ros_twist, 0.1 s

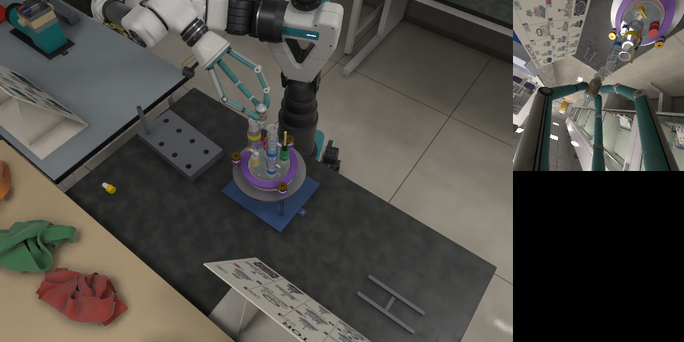R 485 -6 433, 20 75 -63, -96 27 2, 21, tips 0 -30 202, 11 3 199, -8 4 199. Base. Camera 1116 190 1130, -54 -18 -82, -29 96 -2

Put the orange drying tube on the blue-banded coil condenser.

twist: {linear: {x: -0.007, y: 0.027, z: -0.008}, angular: {x: 0.15, y: -0.09, z: 0.03}}
gripper: {position: 0.006}
thumb: {thumb_x: 0.000, thumb_y: 0.000, thumb_z: 0.000}
index: {index_x: 0.000, index_y: 0.000, index_z: 0.000}
middle: {middle_x: 0.000, middle_y: 0.000, middle_z: 0.000}
cmd_vel: {linear: {x: 0.000, y: 0.000}, angular: {z: 0.00}}
